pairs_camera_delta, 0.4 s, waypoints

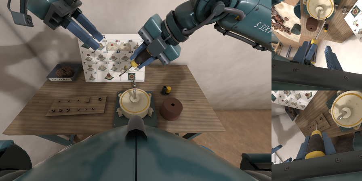R 7 -99 321, -61 30 74, 68 67 29, 29. L -113 -143 274, 61 49 62, -2 -77 64, 44. Base. Head 0 50. Camera 492, 0 -64 -77

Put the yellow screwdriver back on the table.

R: position x=-10 y=-16 z=+0 rotation rx=+2.1 ry=-18.4 rz=-13.9 grip=-28 | L: position x=+51 y=+9 z=+22 rotation rx=+0.0 ry=+4.1 rz=-1.2 | base forward=+0 left=+0 turn_left=+0.0
